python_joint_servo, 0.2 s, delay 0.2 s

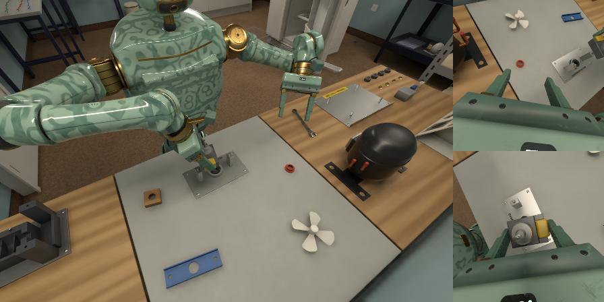R joints 122 44 -99 120 -96 71 -21, 460 -77 120, 10 42 -90, 97 -25 -1, 76. L joints 57 58 -19 130 -130 103 -19, 492 223 157, 48 -48 -74, -68 -73 4, 71. Torso joints 226. Base. Camera 805 -225 577, -55 34 -76, 53 85 0
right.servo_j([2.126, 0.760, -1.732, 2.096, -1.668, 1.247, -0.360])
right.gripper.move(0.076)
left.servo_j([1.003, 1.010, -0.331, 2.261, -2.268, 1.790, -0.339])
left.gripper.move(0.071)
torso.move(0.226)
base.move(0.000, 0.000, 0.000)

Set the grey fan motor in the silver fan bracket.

right.servo_j([2.056, 0.689, -1.736, 2.010, -1.612, 1.241, -0.611])
right.gripper.move(0.065)
left.servo_j([1.281, 0.808, -0.764, 2.046, -2.592, 1.962, -0.234])
left.gripper.move(0.055)
